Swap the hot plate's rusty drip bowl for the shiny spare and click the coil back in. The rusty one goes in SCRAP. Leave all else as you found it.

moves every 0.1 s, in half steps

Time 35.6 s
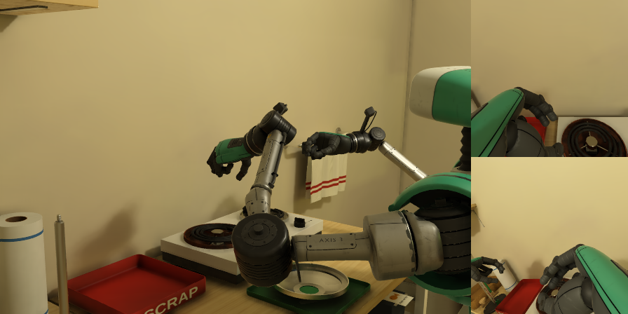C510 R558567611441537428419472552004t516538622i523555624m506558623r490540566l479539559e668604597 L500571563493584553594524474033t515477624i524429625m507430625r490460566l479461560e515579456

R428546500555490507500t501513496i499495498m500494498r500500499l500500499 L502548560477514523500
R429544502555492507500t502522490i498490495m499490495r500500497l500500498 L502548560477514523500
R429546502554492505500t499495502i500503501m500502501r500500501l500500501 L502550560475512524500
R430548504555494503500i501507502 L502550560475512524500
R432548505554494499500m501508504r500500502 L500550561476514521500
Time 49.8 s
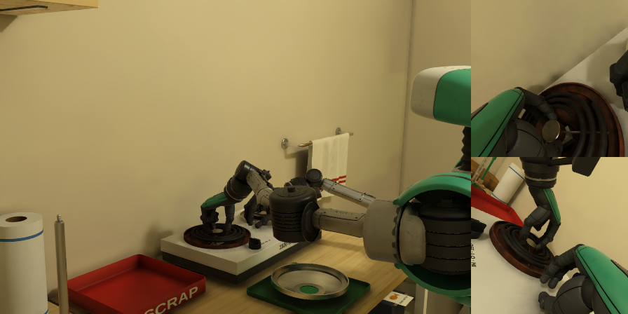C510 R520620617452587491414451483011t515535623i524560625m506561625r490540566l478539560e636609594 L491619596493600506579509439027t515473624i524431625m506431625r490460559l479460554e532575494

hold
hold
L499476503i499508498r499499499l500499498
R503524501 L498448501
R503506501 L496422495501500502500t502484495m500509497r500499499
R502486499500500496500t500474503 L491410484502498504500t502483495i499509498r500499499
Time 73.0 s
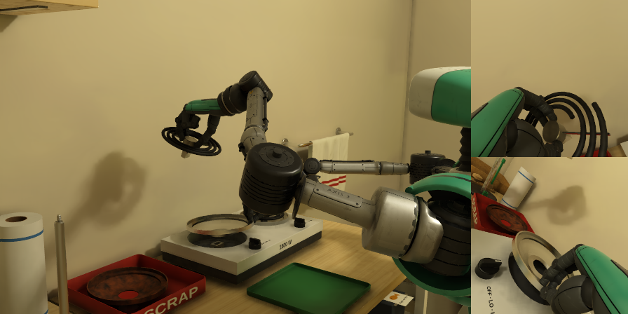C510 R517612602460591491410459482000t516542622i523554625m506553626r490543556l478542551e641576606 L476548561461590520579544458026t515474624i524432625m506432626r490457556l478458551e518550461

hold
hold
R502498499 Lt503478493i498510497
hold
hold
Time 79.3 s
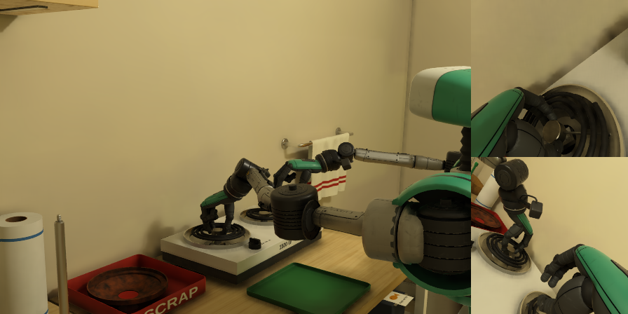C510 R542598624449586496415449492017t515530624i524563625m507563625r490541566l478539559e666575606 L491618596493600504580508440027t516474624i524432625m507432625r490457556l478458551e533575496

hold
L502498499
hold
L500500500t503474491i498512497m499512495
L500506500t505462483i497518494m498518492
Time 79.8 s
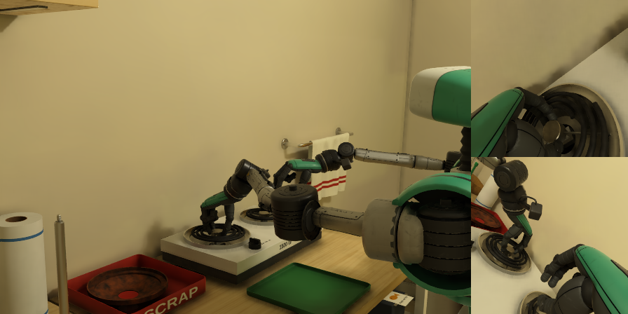C510 R542598624449586496415449492017t515530624i524563625m507563625r490541566l478539559e666575606 L491619596493600504580508441026t516474624i524432625m507432625r490457556l478458551e534575496

L502514499t505460482i497519494m498519492
L500522500t505459481i498520493m499520491
L499530498
L499540498
L498546501t504461482
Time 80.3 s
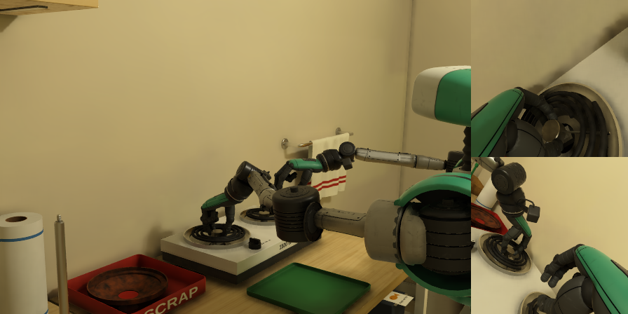C510 R542597624449586496415448492017t515530624i524563625m507563625r490541566l478539559e666575606 L491620596492600505580510441025t516472624i525432625m507432625r490457556l478458551e534576496

L498546501
hold
hold
hold
L498534501e503504501
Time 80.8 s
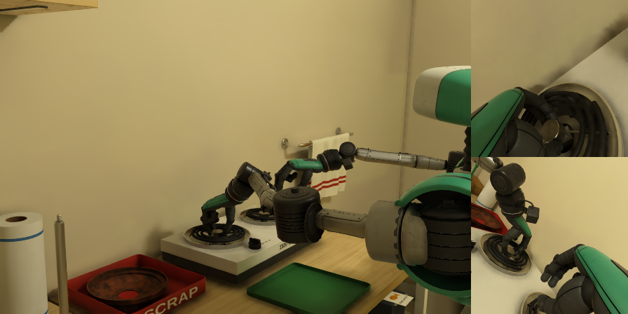C510 R542597623449586496415448492017t515530624i524563625m507563625r490541566l478539559e666575606 L491620596491599506580511441025t516472623i525432625m507432624r490457556l478458551e533576496

L496524502e501498502
L496514502e501498502
L498504501
L499494503
L499488503
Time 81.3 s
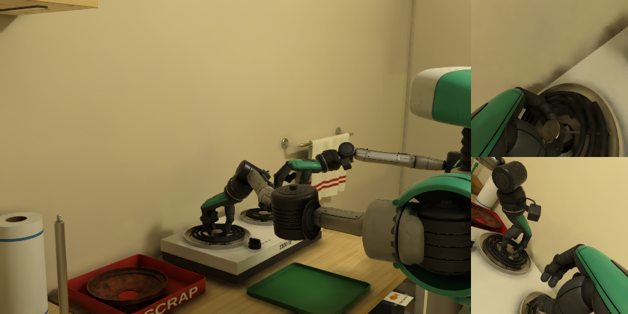C510 R542598624449586496415449492017t515530624i524563625m507563625r490541566l478539559e666575606 L491619596493600504581508441025t516473624i525433625m507432625r490457556l478458551e533575496

L500486500
hold
hold
hold
Rt500494500i500507500m500507500 L500490500t501478493i498510497m499511496
Rt500488500i500512500m500512500 L500494500t499500500i500501500m500501500
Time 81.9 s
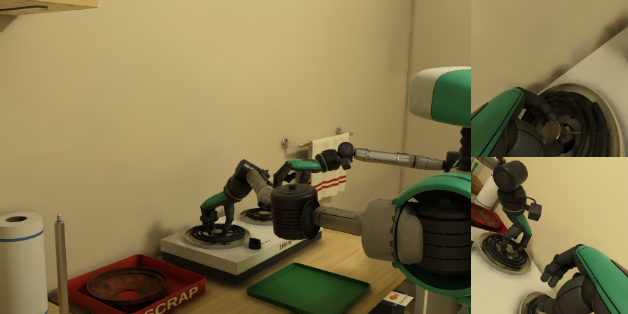C510 R542597625449586496415449492019t515530624i524564625m507564625r490541566l478539559e666575606 L491619596493600503580507441026t516473624i525433625m507432625r490457556l478458551e533574496

Rt500483500i500517500m500517500 L502496499t500501500i500499500m500499500
Rt500482500i500518500m500518500 L502496499t500501500i500498500m500498500
Rt500482500i500518500m500518500 L502482499t500501500i500498500m500498500
Rt500482500i500518500m500518500 L501462497i500497500m500498500
Rt500482500i500514501m500518500 L504442494501500502500t500509499i500491500m500492499r500500503l500501503
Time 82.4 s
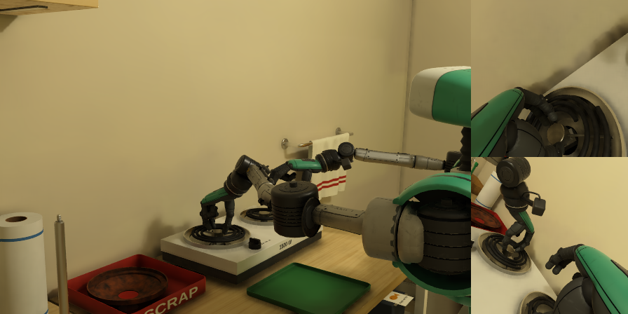C510 R542597624449586496415449492072t515504625i524591625m507591625r490541566l478539559e666575606 L491615596493600504580508441032t516477625i525430625m507430625r490457556l478458551e533573496

Rt500484499i500512500m499516500 L508432488502500504500t499513500i499486500m500487500r500501504
Ri500509499 L519432472507502510500t499517500i499483500m499483500r500502507l501502506
L530440453513502516500t499517500i499482500m499482500l500501504e443480427
Rm500501500 L540448435518500521500t500517500i500482500m499482500r500500504l500500503e440482410
L545452427518500523500t500517499i500484499m500482500r500500502l500500502
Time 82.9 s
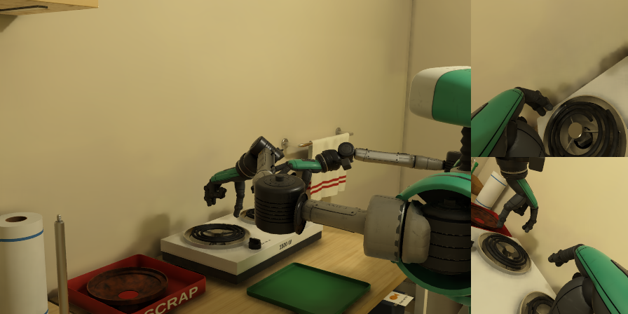C510 R542598624449586496415449492096t515488623i524604625m506606625r490541566l478539559e666575606 L497597587481597513578523442078t515499624i524405625m506406625r490459563l478460557e523567481

L548456428519502524500t500514499i500489499r500500502
L547458432518502523500
L537466445514500518500r500500502l500500501
L527476460510500513500
L515488479505500507500
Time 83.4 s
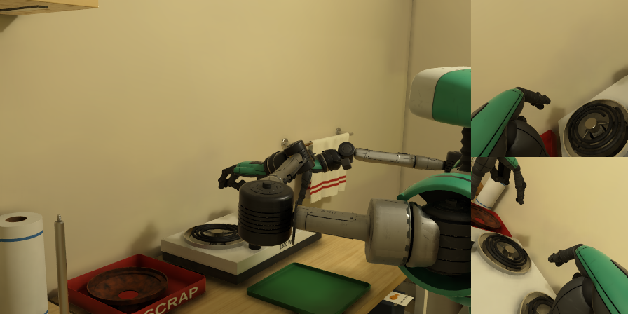C510 R542597624449586496415449492096t515488623i524604625m506606625r490541566l478539559e666575606 L506587573464589527571545446096t515512623i524394624m507394625r490459566l478460558e516566464

Ll501501501
hold
hold
hold
hold
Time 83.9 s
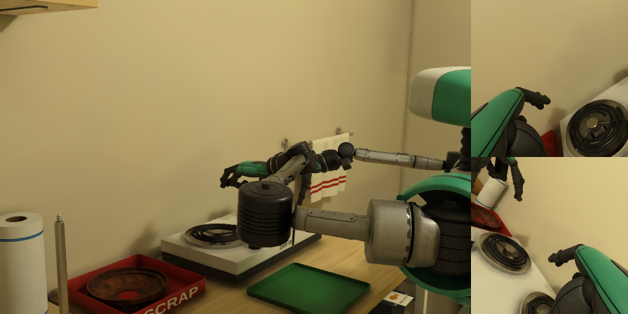C510 R542598624449586496415449492096t515488623i524604625m506606625r490541566l478539559e666575606 L507587572462588528571547447096t515512623i524394624m507394625r490459566l479461560e516566464

hold
hold
hold
hold
hold
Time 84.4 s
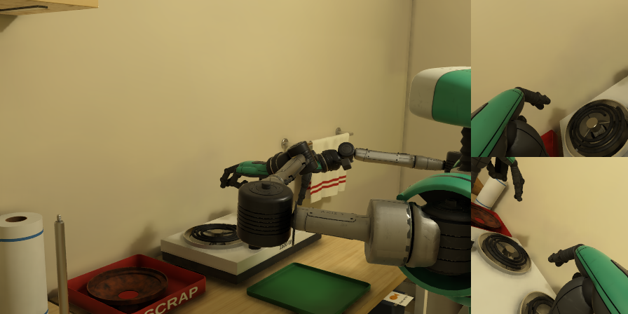C510 R542598624449586496415449492096t515488623i524604625m506606625r490541566l478539559e666575606 L507587572462588528571547447096t515512623i524394624m507394625r490459566l479461560e516566464

done
